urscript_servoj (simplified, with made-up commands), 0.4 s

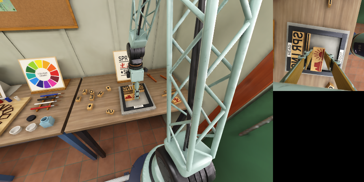R joints 10 16 134 0 30 -84, 516 -85 62, -1 0 -100, -96 29 1, 55. Torso joints 9. Base. Head -29 43. Camera 52 169 584, 64 -36 -68, -49 -87 0
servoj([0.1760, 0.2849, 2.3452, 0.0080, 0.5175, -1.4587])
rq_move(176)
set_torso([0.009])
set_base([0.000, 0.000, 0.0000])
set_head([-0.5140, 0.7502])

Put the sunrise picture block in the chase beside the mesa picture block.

servoj([0.1743, 0.2879, 2.3489, 0.0093, 0.5074, -1.4580])
rq_move(187)
set_base([0.000, 0.000, -0.0001])
set_head([-0.5115, 0.7509])
